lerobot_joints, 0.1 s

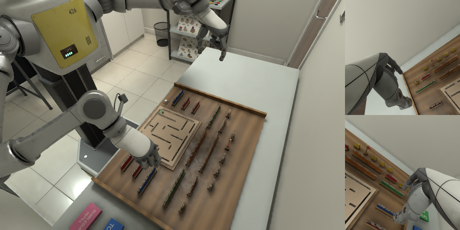R joints 42 54 -41 122 38 -87 61, 639 -239 168, 0 0 -100, 100 1 0, 46, tips 11 6 134, 17 88 135, 7 47 81, -11 44 72. L joints 68 51 -44 116 55 -99 67, 669 168 328, -1 0 -100, -100 0 1, 48, tips 11 -6 134, 16 -93 135, 6 -47 80, -11 -43 72. Torso joints 725. Base. Camera 865 -427 698, -35 55 -76, 86 50 -3
{"right_j1.pos": 42.0, "right_j2.pos": 53.5, "right_j3.pos": -41.4, "right_j4.pos": 122.0, "right_j5.pos": 37.8, "right_j6.pos": -86.9, "right_j7.pos": 61.3, "right_grip.pos": 44, "right_thumb_x.pos": 11.2, "right_thumb_y.pos": 5.5, "right_thumb_z.pos": 134.0, "right_index_x.pos": 16.6, "right_index_y.pos": 88.0, "right_index_z.pos": 135.2, "right_middle_x.pos": 6.5, "right_middle_y.pos": 47.0, "right_middle_z.pos": 80.6, "right_ring_x.pos": -11.1, "right_ring_y.pos": 43.8, "right_ring_z.pos": 71.6, "left_j1.pos": 67.6, "left_j2.pos": 50.6, "left_j3.pos": -43.9, "left_j4.pos": 116.4, "left_j5.pos": 55.0, "left_j6.pos": -98.9, "left_j7.pos": 66.7, "left_grip.pos": 46, "left_thumb_x.pos": 11.3, "left_thumb_y.pos": -5.8, "left_thumb_z.pos": 133.7, "left_index_x.pos": 16.0, "left_index_y.pos": -93.2, "left_index_z.pos": 135.4, "left_middle_x.pos": 6.4, "left_middle_y.pos": -46.8, "left_middle_z.pos": 80.3, "left_ring_x.pos": -11.1, "left_ring_y.pos": -42.9, "left_ring_z.pos": 72.0, "t1.pos": 725.0, "forward.pos": 0.0, "left.pos": 0.0, "turn_left.pos": 0.0}

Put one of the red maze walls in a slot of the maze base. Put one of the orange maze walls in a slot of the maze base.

{"right_j1.pos": 38.4, "right_j2.pos": 54.2, "right_j3.pos": -41.9, "right_j4.pos": 125.5, "right_j5.pos": 35.2, "right_j6.pos": -86.7, "right_j7.pos": 62.9, "right_grip.pos": 31, "right_thumb_x.pos": 13.2, "right_thumb_y.pos": 16.2, "right_thumb_z.pos": 134.0, "right_index_x.pos": 16.6, "right_index_y.pos": 77.1, "right_index_z.pos": 135.2, "right_middle_x.pos": 6.4, "right_middle_y.pos": 46.8, "right_middle_z.pos": 80.6, "right_ring_x.pos": -11.1, "right_ring_y.pos": 43.8, "right_ring_z.pos": 71.6, "left_j1.pos": 66.4, "left_j2.pos": 44.0, "left_j3.pos": -49.4, "left_j4.pos": 111.0, "left_j5.pos": 47.6, "left_j6.pos": -95.2, "left_j7.pos": 68.0, "left_grip.pos": 33, "left_thumb_x.pos": 13.3, "left_thumb_y.pos": -16.3, "left_thumb_z.pos": 133.7, "left_index_x.pos": 16.0, "left_index_y.pos": -82.1, "left_index_z.pos": 135.4, "left_middle_x.pos": 6.4, "left_middle_y.pos": -46.6, "left_middle_z.pos": 80.5, "left_ring_x.pos": -11.0, "left_ring_y.pos": -42.9, "left_ring_z.pos": 71.9, "t1.pos": 724.9, "forward.pos": -0.1, "left.pos": 0.2, "turn_left.pos": 0.0}
